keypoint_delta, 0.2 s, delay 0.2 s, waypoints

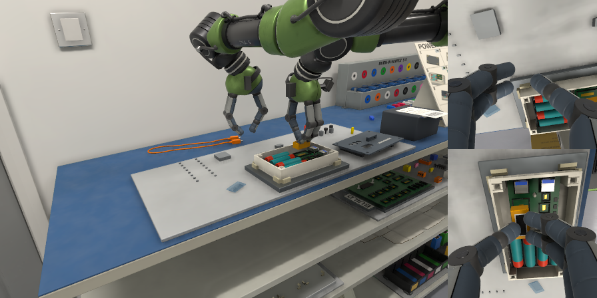R 178 225 641, 1 100 -1, 47 -1 -88, 4, tips 0 -11 145, 12 10 147, -12 10 147. L 42 204 675, 0 100 0, 98 0 18, 17, tips 0 18 146, 12 -16 147, -12 -17 146. Base. Camera 308, -3 36 93, 100 7 0

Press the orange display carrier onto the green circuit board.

R499509499501501495496501502t500510495i500491496m500491496 L501500500503500501494500500t500501500i500500500m500500501 B500500500
